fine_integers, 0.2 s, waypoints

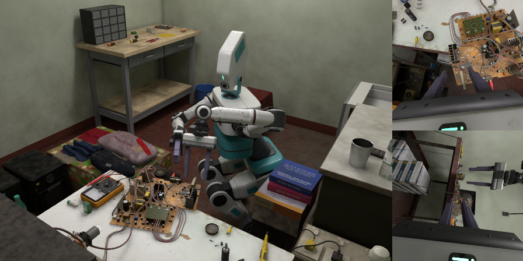R 423 327 21, 22 98 0, 0 0 100, 24. L 379 561 81, 18 37 -91, 89 -45 -1, 67. Camera 597 1612 866, -18 -86 -47, -98 20 1
42347,32688,2099,2289,20995,21055,2422,37861,56066,8054,-24441,-14953,-5239,6748

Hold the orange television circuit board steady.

42352,32671,2095,2284,21005,21055,2422,41095,51867,7252,-24232,-15308,-5338,6748
